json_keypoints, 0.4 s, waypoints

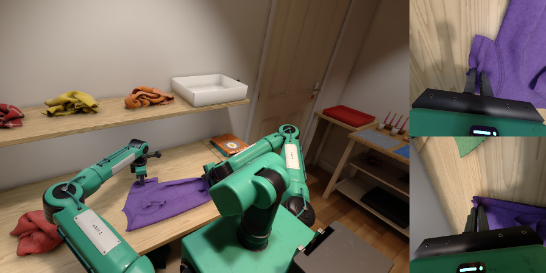R 520 -182 32, 70 -4 -72, -72 3 -70, 4. L 664 97 14, 0 -1 -100, -96 26 0, 11. Base. Camera -130 313 757, 69 -51 -51, -56 -83 7
{"right": {"points": [436.3, -178.2, 117.6, 528.7, -182.8, 40.1, 511.3, -182.1, 23.2]}, "left": {"points": [664.1, 97.5, 134.5, 649.6, 100.9, 14.4, 679.2, 92.8, 14.6]}, "base": [0.0, 0.0, 0.000]}

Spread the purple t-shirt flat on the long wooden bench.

{"right": {"points": [436.6, -177.8, 117.6, 529.5, -182.5, 40.7, 511.0, -181.8, 22.7]}, "left": {"points": [661.1, 98.5, 131.5, 648.5, 101.3, 11.5, 673.2, 94.6, 11.5]}, "base": [0.4, 1.0, 0.000]}
